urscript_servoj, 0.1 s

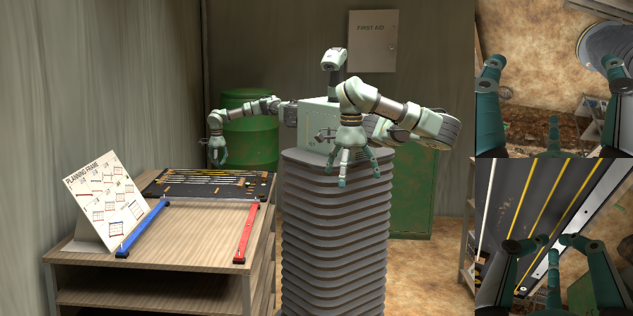R joints 92 115 -106 79 -114 90 -110, 113 -745 65, 0 0 -100, -68 -73 0, 18, tips 0 -17 147, 15 8 147, -15 8 147. L joints 119 72 -91 107 -132 147 -110, 383 416 328, 0 0 -100, 0 -100 0, 142, tips 0 82 147, 71 -41 147, -71 -41 147. Torso joints 357. Base. Camera 1401 1357 743, -54 -80 -26, -83 56 -2
servoj([1.5979, 2.0058, -1.8461, 1.3721, -1.9963, 1.5761, -1.9281]) # right
rq_move(223) # right
set_thumb([0.000, -0.017, 0.147]) # right
set_index([0.015, 0.008, 0.147]) # right
set_middle([-0.015, 0.008, 0.147]) # right
servoj([2.0800, 1.2505, -1.5905, 1.8711, -2.3021, 2.5680, -1.9280]) # left
rq_move(0) # left
set_thumb([0.000, 0.082, 0.147]) # left
set_index([0.071, -0.041, 0.147]) # left
set_middle([-0.071, -0.041, 0.147]) # left
set_torso([0.357])
set_base([0.000, 0.000, 0.0000])

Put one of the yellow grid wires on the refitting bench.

servoj([1.6031, 2.0053, -1.8555, 1.3733, -1.9959, 1.5689, -1.9223]) # right
rq_move(221) # right
set_thumb([0.000, -0.018, 0.146]) # right
set_index([0.015, 0.009, 0.147]) # right
set_base([0.000, 0.000, 0.0002])
